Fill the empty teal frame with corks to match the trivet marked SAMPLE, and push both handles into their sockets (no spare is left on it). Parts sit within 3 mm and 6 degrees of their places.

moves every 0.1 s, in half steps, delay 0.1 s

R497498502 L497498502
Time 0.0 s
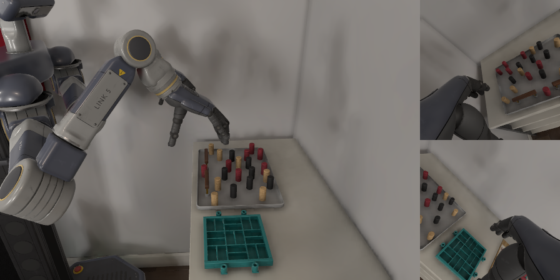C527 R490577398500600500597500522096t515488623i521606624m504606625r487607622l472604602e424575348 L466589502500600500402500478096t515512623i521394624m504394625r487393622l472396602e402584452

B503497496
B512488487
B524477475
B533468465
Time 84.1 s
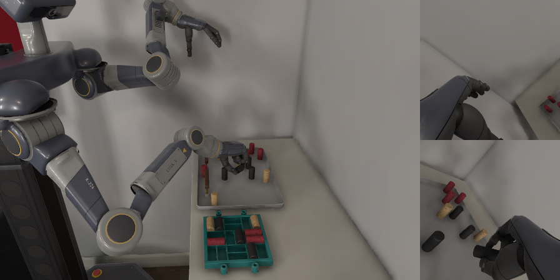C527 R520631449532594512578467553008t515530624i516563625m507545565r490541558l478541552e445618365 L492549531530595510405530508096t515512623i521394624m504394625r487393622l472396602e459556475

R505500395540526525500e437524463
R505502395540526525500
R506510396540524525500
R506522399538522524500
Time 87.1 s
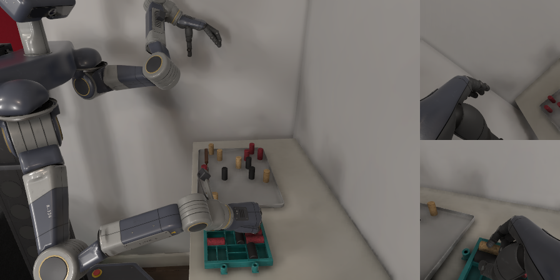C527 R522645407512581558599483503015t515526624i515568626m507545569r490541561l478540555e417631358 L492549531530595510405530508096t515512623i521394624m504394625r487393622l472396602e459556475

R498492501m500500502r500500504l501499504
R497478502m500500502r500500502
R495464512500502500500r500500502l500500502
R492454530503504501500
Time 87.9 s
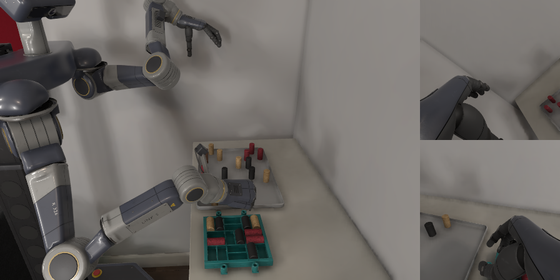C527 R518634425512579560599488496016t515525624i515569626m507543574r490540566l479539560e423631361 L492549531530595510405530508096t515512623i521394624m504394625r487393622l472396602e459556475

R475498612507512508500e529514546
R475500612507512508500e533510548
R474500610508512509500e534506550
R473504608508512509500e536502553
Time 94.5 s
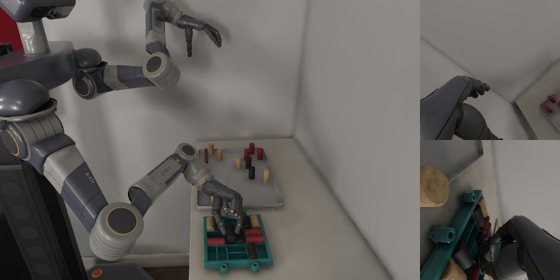C527 R510645396508571430600491501010t515529624i515563626m507545564r490541558l478541552e448610360 L492549531530595510405530508096t515512623i521394624m504394625r487393622l472396602e459556475

Ri500504500m500500502r500500501l500500501
Rm500499505r500498503l501498503
Rm499500504r500499506
Rm499499506l501498503
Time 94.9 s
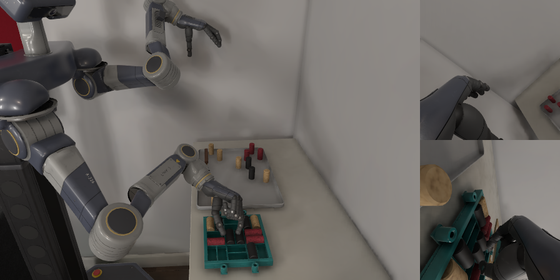C527 R510645396508571430600491501014t515526624i515567626m507544568r490540560l479540554e448610360 L492549531530595510405530508096t515512623i521394624m504394625r487393622l472396602e459556475

Rm500499505l500499503
R498486501m500499504r500500502l500500502
R499472505m500500502r500500502l500500502
R501460525498494501500l500500502
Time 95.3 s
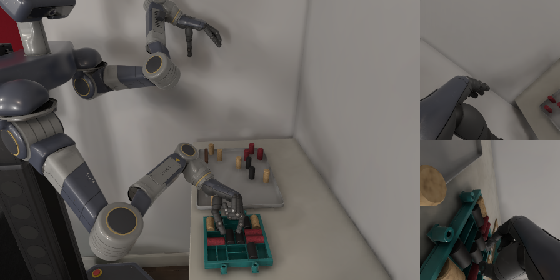C527 R510643396507570429600491501014t515526624i515568626m506543573r490540564l479539557e448610360 L492549531530595510405530508096t515512623i521394624m504394625r487393622l472396602e459556475

R503456549498486501500t501499500i500501500e532476523
R505466580496476500500m500500501e539476539
R508480604494470501500t500499500l500500501e541482557
R509492618494466501500e539486566
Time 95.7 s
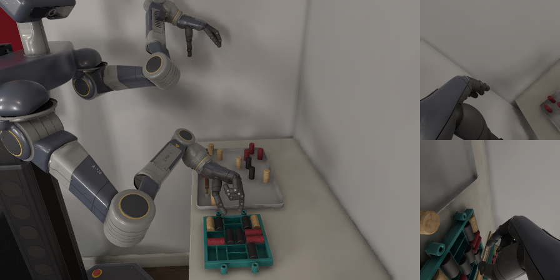C527 R512635413518568429598492518016t515525624i515569626m506543574r490540566l479539559e457604369 L492549531530595510405530508096t515512623i521394624m504394625r487393622l472396602e459556475

R509498622496464500500e533488569
R511500621496464500500e529488569
R512500618496464500500e524486569
R509498618496464500500e520486569
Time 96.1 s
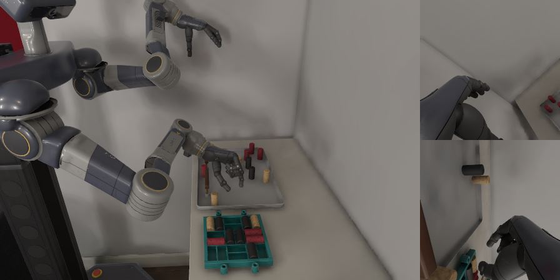C527 R516635440536566434590494544016t515525624i515569626m506543574r490540566l478539560e464601384 L492549531530595510405530508096t515512623i521394624m504394625r487393622l472396602e459556475

R509498618496464500500e515486570
R512500618496464500500e512484572
R512500618496464500500e508482569
R511504617496464500500e504484570
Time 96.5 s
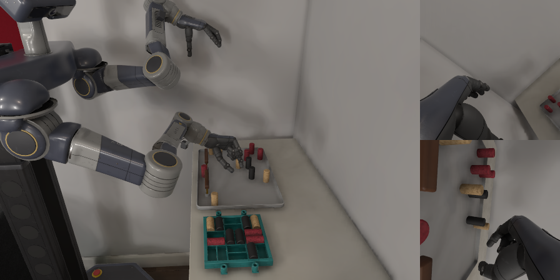C527 R519635467552563443575497566016t515525624i515569626m506543574r490540566l478539560e466598400 L492549531530595510405530508096t515512623i521394624m504394625r487393622l472396602e459556475

R512506611496466500500e499488566
R511510593497470499500e496492556
R507512570499478498500e494496541
R503512537500486500500
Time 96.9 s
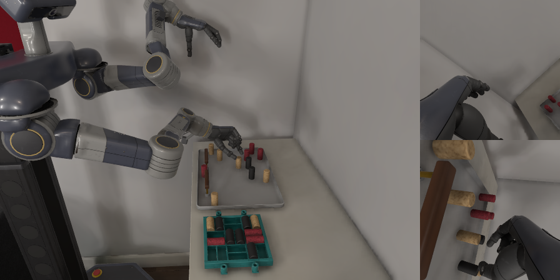C527 R521637487563562453560500580016t515525624i515569626m506543574r490540566l478539560e466596411 L492549532530595510405530508096t515512623i521394624m504394625r487393622l472396602e459556475

R502510511500494500500
hold
R499500498
hold
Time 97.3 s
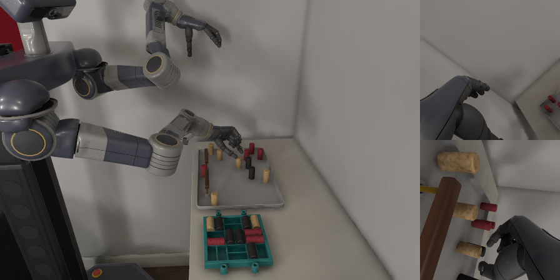C527 R522638490565561455557500582016t515525624i515569626m506543574r490540566l478539560e465596414 L492549531530595510405530508096t515512623i521394624m504394625r487393622l472396602e459556475

hold
R496514498
R496530498500498500500
R499534498
R499530498
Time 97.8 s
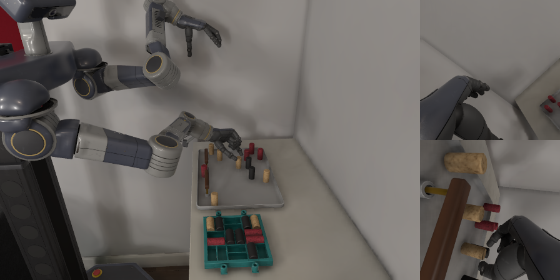C527 R522643490565562456556500583016t515525624i515569626m506543574r490540566l478539560e464598414 L492549532530595510405530508096t515512623i521394624m504394625r487393622l472396602e459556475

R496522498
R496512498t500504500i500495500
R499506498t500505500i500494500
Rt500505500i500494500
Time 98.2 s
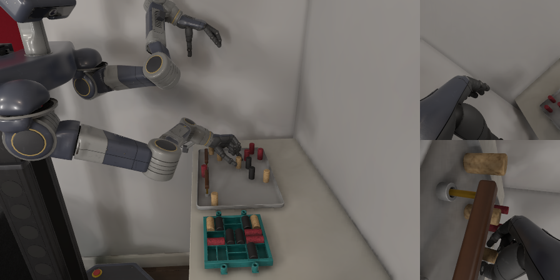C527 R522647490565561456556500583015t515526624i515568626m506543574r490540566l478539560e464600415 L492549532530595510405530508096t515512623i521394624m504394625r487393622l472396602e459556475

R499500498t500504500i500494500
Rt500501500i500497499
Rt501505499i501493498m500500499r500500499l501501499
Rt501507498i501492497m500500497r500500497l501500497
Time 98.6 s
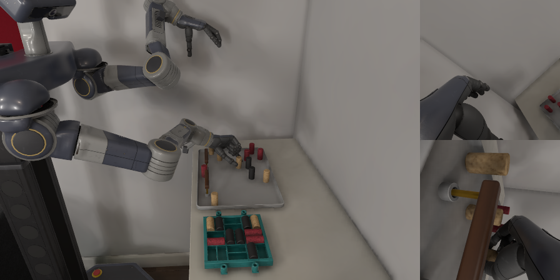C527 R522647490565561456556500583009t515529625i515562626m506543574r490540566l478539560e463600415 L492549532530595510405530508096t515512623i521394624m504394625r487393622l472396602e459556475

Rt501509498i501492498l501500497
Rm500500497r500500497l500500497
R497496499m500500497r500500497l500500497
R499486498m500500497
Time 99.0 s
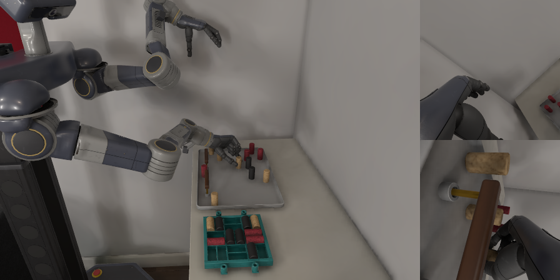C527 R522648490565561456556500583008t515530625i515562626m507543571r491540562l479539556e463600415 L492549532530595510405530508096t515512623i521394624m504394625r487393622l472396602e459556475

R499472494503502501500m500500497r500500497l500501498
R501458474510506506500e512484470
R503454450518510510500m500500497r499501498l500501499e516484444
R507462417527518519500
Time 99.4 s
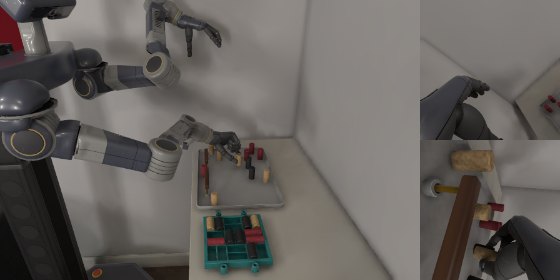C527 R522642488563564456558498582008t515530625i515562626m507544568r491540559l479540554e465598412 L492549532530595510405530508096t515512623i521394624m504394625r487393622l472396602e459556475

R510476390536526525500m500501498r499501499l500501499
R513486376541528530500
R511494373542528529500e471530383
R511496373542530529500t500508498m500500499r500502499
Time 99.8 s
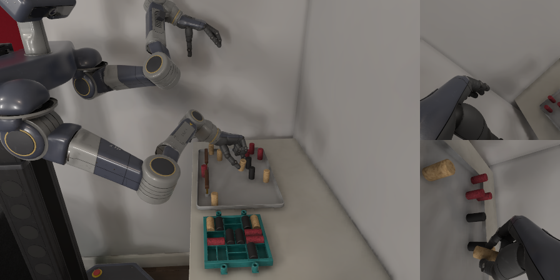C527 R524637463540586469574490567008t515530625i515562626m507544565r490541558l478541553e462603383 L492549531530595510405530508096t515512623i521394624m504394625r487393622l472396602e459556475

R511496373542530529500
R511496373541528530500
R513498372541528530500e445524426
R513498372542528529500e445518435
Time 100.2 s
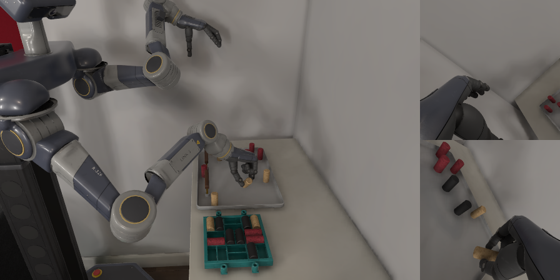C527 R526637439518598490587489548008t515530625i515562626m507544564r490543557l478541552e453609367 L492549531530595510405530508096t515512623i521394624m504394625r487393622l472396602e459556475

R511498373542528529500e446516448
R511500373542528531500e454514462
R508502372542530531500e464508470 L497500502
R508506375542528529500e471504475
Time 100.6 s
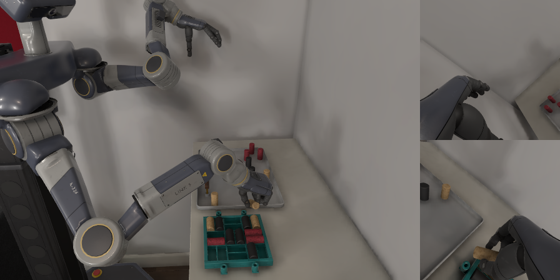C527 R528637409495597525597500522008t515530625i515562626m507544564r490543557l478541552e439614353 L492549531530595510405530508096t515512623i521394624m504394625r487393622l472396602e459556475

R508510379540528528500e482498481
R506514396533522525500e493494488
R504514424526516517500e499492494
R502512460514510508500
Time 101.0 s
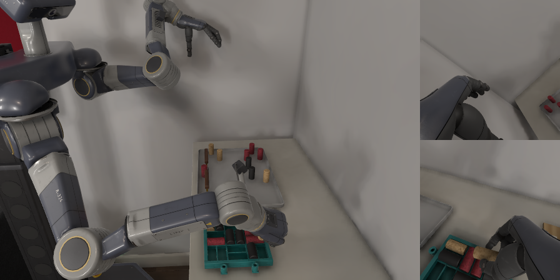C527 R530640385484583553599515506008t515530625i515562626m507544564r490543557l478541552e436613350 L492549531530595510405530508096t515512623i521394624m504394625r487393622l472396602e459556475

R499508487504504502500
R499504498
R498500501
hold
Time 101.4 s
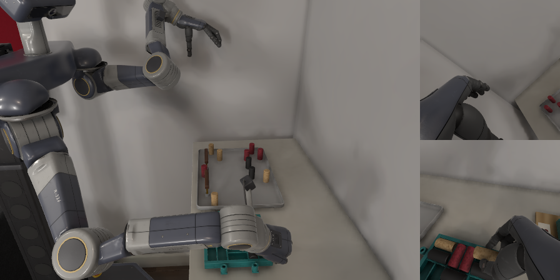C527 R530641381484581557598517504008t515530625i515562626m507544564r490543557l478541552e436613350 L492549531530595510405530508096t515512623i521394624m504394625r487393622l472396602e459556475

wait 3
R498498504
hold
R498498504
hold
